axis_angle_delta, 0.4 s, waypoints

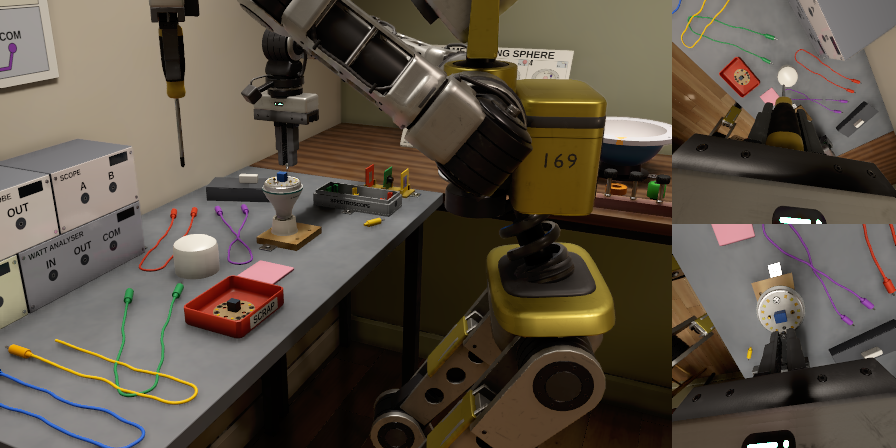R 367 -200 150, 0 0 -100, 94 -33 0, 9. L 496 1 343, 1 0 -100, 34 -94 1, 31. Base. Camera 115 1007 496, 12 -92 -36, -99 -13 -1

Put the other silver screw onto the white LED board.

right position: 0.1 -0.2 -1.0; rotation: -0.96 0.26 -0.08 0.3; gripper: 0.8
left position: 0.0 0.0 0.0; gripper: 0.0
base: 0.0 0.0 0.0
